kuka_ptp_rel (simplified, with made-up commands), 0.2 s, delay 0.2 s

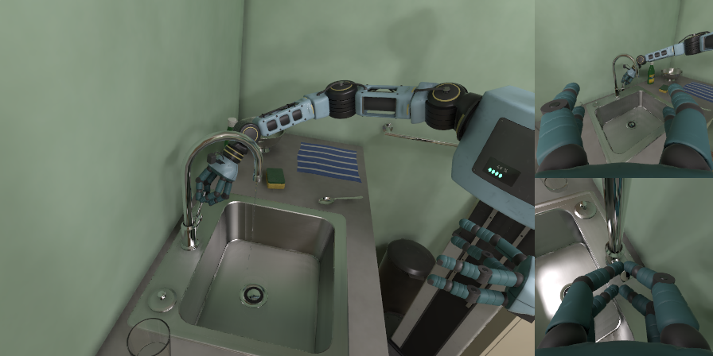R joints 57 69 -71 62 104 -36 51, 605 -533 296, 64 10 -76, 28 -95 11, 0, tips 18 -7 131, 19 6 132, -19 0 129, -19 -15 130. L joints 16 26 -10 122 -86 62 -136, 451 32 539, 24 -97 -7, -97 -23 -9, 112, tips 19 66 131, 19 -66 131, -19 -66 131, -19 66 131. Torso joints 814. Camera 917 133 891, -51 -64 -57, -82 56 10

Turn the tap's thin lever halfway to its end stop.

R: PTP_REL {A1 -0.15, A2 0.21, A3 -0.04, A4 0.40, A5 -0.16, A6 0.24, A7 -0.14}
